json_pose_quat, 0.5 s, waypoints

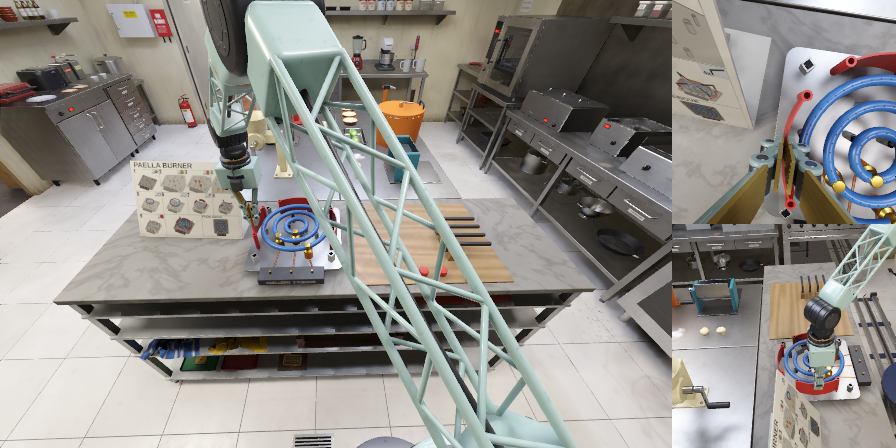R 789 500 106, 0 0 -100, 0 -100 0, 3. Camera 64 208 726, 74 -2 -67, -3 -100 0
{"arm": {"position": [0.789, 0.500, 0.106], "rotation": [0.001, 1.000, 0.002, -0.001], "gripper": 0.003}}

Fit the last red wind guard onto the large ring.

{"arm": {"position": [0.788, 0.500, 0.093], "gripper": 0.000}}
